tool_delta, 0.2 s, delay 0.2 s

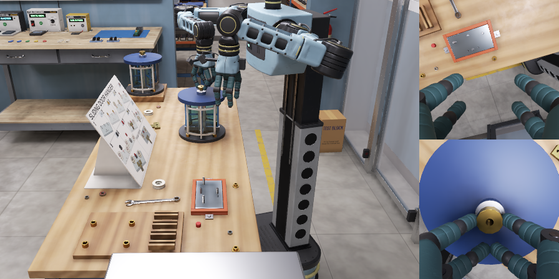R -24 544 1634, 0 100 0, -72 0 69, 24, tips 18 -19 130, 19 21 131, -19 8 127, -19 -6 127. L 51 433 1179, -1 100 1, 30 0 95, 56, tips 19 36 131, 19 -37 131, -19 -36 131, -19 36 131. Base. Camera 755, 0 44 90, 100 1 0

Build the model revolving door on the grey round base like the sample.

R508484499500500620485t500511496i500481493m500496498r500504498 L500500500500500500499t500500500i500500500m500500500r500500500 B500500500
